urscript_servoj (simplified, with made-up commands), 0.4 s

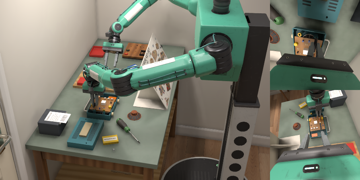R joints 94 50 -117 100 133 -34 115, 596 -161 207, 8 70 -71, 99 -11 0, 42. L joints 76 13 -101 69 81 -72 -38, 654 30 75, 0 0 -100, 99 -12 0, 9. Torso joints 763. Base. Camera 278 1639 1245, 8 -83 -55, -99 -10 0
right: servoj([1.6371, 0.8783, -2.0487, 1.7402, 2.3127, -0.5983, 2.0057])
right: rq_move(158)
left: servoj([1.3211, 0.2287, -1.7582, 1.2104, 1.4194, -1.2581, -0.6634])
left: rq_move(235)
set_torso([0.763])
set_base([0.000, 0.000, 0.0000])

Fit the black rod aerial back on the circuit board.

left: servoj([1.3162, 0.2282, -1.7584, 1.2064, 1.4168, -1.2541, -0.6657])
left: rq_move(255)
set_base([0.000, 0.000, 0.0003])
